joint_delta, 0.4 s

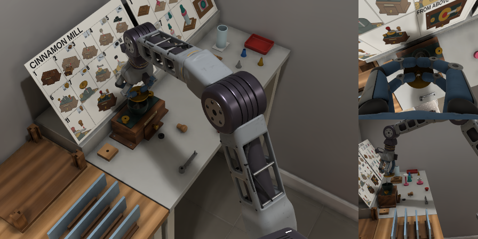R joints 21 26 82 0 57 89, 923 -236 180, 25 -10 -96, -35 -94 1, 0, tips 19 -10 128, 18 5 127, -18 15 130, -18 -14 130. Torso joints 314. Camera 252 534 1194, 36 -55 -75, -83 -55 1

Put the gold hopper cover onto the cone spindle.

R507540456495500510504t500497501i500504502m500497499r500503498
